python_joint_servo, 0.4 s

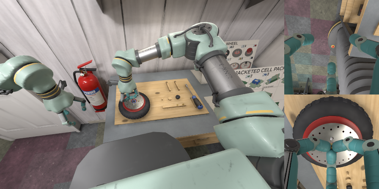R joints 103 14 -110 99 -104 85 -78, 471 -21 100, 0 0 -100, 70 -72 0, 5, tips 0 -11 132, 8 5 132, -9 5 133. L joints 99 54 -94 127 -119 108 -19, 393 241 149, 1 0 -100, 54 -84 0, 70, tips 0 43 147, 37 -21 147, -37 -21 147. Torso joints 388. Base. Head -13 49. Camera 102 -16 559, 63 -14 -76, -22 -98 0
right.servo_j([1.794, 0.245, -1.927, 1.724, -1.824, 1.480, -1.362])
right.gripper.move(0.005)
right.move_thumb(0.000, -0.011, 0.132)
right.move_index(0.008, 0.005, 0.132)
right.move_middle(-0.009, 0.005, 0.133)
left.servo_j([1.724, 0.949, -1.640, 2.219, -2.083, 1.893, -0.340])
left.gripper.move(0.070)
left.move_thumb(0.000, 0.043, 0.147)
left.move_index(0.037, -0.021, 0.147)
left.move_middle(-0.037, -0.021, 0.147)
torso.move(0.388)
base.move(0.000, 0.000, 0.000)
head.move(-0.220, 0.861)

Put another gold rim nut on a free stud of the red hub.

right.servo_j([1.772, 0.246, -1.938, 1.721, -1.840, 1.462, -1.352])
right.gripper.move(0.000)
right.move_thumb(0.000, -0.009, 0.131)
right.move_index(0.005, 0.002, 0.129)
right.move_middle(-0.006, 0.002, 0.130)
